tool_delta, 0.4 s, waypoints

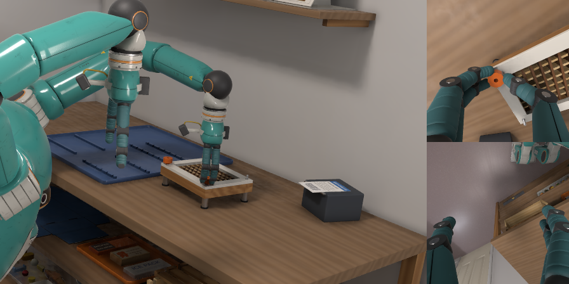R -133 368 1245, 0 100 0, -20 0 98, 126, tips 0 -75 146, 12 74 147, -12 74 147. L 45 553 1700, 0 100 0, -11 0 99, 14, tips 0 15 144, 12 -14 145, -12 -18 147. Base. Camera 637, 3 26 96, 99 -11 0

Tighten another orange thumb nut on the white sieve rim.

R500500500 L497499499500500581486t500470482i500521489m500526488 B500500500
